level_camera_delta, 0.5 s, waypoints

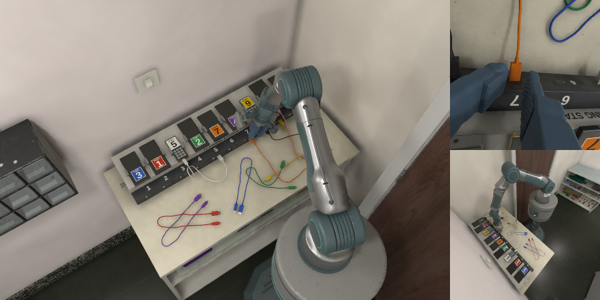R 70 1521 898, -25 97 -5, -87 -25 -43, 21. Base. Camera 2403, -3 88 48, 100 3 0

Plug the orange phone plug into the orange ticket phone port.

R572448485523562487495 B500500500
